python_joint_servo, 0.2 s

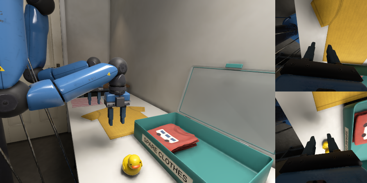R joints -13 -9 121 0 -111 103, 360 -150 921, 0 0 -100, 100 0 0, 40. L joints -20 -16 127 0 -111 -70, 310 131 922, 0 0 -100, 100 0 0, 40. Torso joints 763. Base. Camera 205 -634 1169, 44 87 -22, 90 -44 6
right.servo_j([-0.230, -0.165, 2.109, -0.001, -1.940, 1.799])
right.gripper.move(0.040)
left.servo_j([-0.355, -0.281, 2.210, 0.002, -1.932, -1.217])
left.gripper.move(0.040)
torso.move(0.763)
base.move(0.000, 0.000, 0.000)

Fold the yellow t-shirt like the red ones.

right.servo_j([-0.226, -0.169, 2.113, 0.000, -1.939, 1.796])
left.servo_j([-0.362, -0.283, 2.213, 0.001, -1.932, -1.211])
base.move(0.018, 0.048, 0.036)
